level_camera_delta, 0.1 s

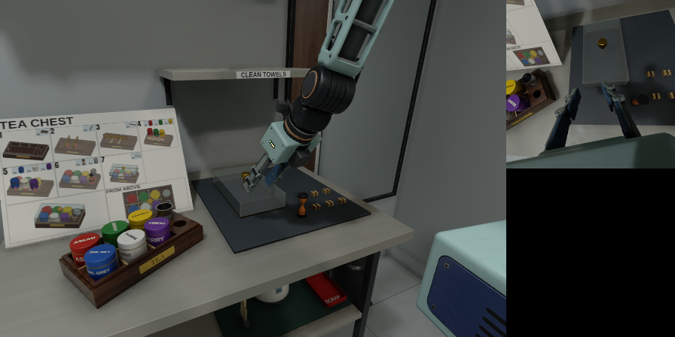R 20 267 603, -36 80 48, 81 1 59, 50. Camera 393, 0 36 93, 100 0 0

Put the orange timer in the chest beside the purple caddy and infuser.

R541500510500480501500
